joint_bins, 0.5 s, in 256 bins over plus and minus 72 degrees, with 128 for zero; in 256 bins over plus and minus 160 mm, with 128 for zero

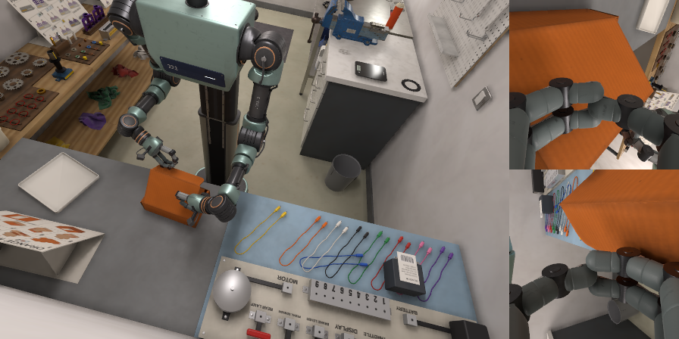R joints -27 -3 118 60 -81 85, 312 -22 1041, 18 87 -46, 9 -48 -87, 0, tips 0 -7 129, 12 2 130, -12 3 130. L joints 11 0 85 54 -103 97, 437 58 1017, -18 -78 -60, 5 -62 79, 0, tips 0 4 127, 12 -1 129, -12 -1 129. Torso joints 921. Base. Camera 810 367 1914, -56 -8 -83, -29 95 10

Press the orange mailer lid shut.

128 128 128 128 128 128 0 128 128 128 128 128 128 128 128 128 126 119 125 119 131 126 1 128 135 133 128 123 131 128 122 132 128 128 128 128
